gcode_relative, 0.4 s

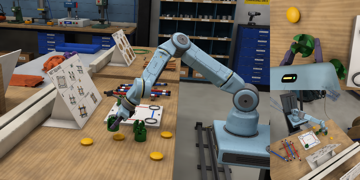R 647 243 73, 59 9 -80, 16 -99 0, 51. Camera 388 1427 616, 14 -94 -31, -99 -16 4

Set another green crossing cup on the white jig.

G91 G1 X15.0 Y-91.9 Z7.7 A-0.2 B-0.2 C12.4 S42.0
